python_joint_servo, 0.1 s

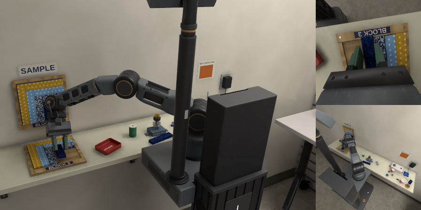R joints -52 64 54 -149 -83 -140, 332 499 942, -57 10 -81, 0 99 12, 30. Torso joints 545. Base. Camera -866 728 1697, 78 -45 -42, -48 -87 4
arm.servo_j([-0.901, 1.110, 0.937, -2.598, -1.442, -2.442])
arm.gripper.move(0.030)
torso.move(0.545)
base.move(0.000, 0.000, 0.000)

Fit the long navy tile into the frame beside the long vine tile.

arm.servo_j([-0.901, 1.116, 0.933, -2.598, -1.440, -2.443])
arm.gripper.move(0.027)
